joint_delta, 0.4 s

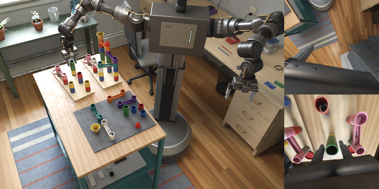R joints 72 117 -113 90 -52 8 -159, 50 -743 135, 1 1 -100, 69 -72 0, 48. L joints 130 32 -129 91 -75 32 142, 539 329 420, 1 0 -100, 0 100 0, 110. Torso joints 857. Base. Camera 1524 -93 1368, -70 -6 -71, -11 99 3

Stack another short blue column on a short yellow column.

R477515551521469498505500 L499501500501501499500500 B500500500
